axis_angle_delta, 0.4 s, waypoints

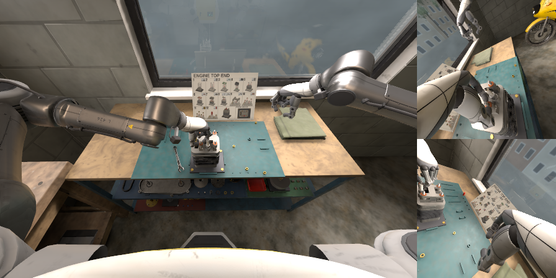R 577 -295 299, 0 0 -100, 82 57 0, 14, tips 16 30 122, 18 72 124, 7 47 80, -11 44 71. L 494 32 208, 1 -3 -100, -50 87 -3, 4, tips 17 -36 123, 19 -65 124, 7 -47 75, -11 -45 66. Base. Head 0 50. Camera 133 -1 668, 64 0 -77, 0 -100 0

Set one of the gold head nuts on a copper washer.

right position: 0.0 0.0 0.0; thumb: 0.0 0.0 0.0; index: 0.0 0.0 0.0; middle: 0.0 0.0 -0.1; ring: 0.0 0.0 0.0
left position: 0.0 0.0 0.0; gripper: 1.3; thumb: -0.1 0.7 0.0; index: -0.1 -0.7 0.0; middle: 0.0 0.0 0.5; ring: 0.0 0.1 0.5
base: 0.0 0.0 0.0
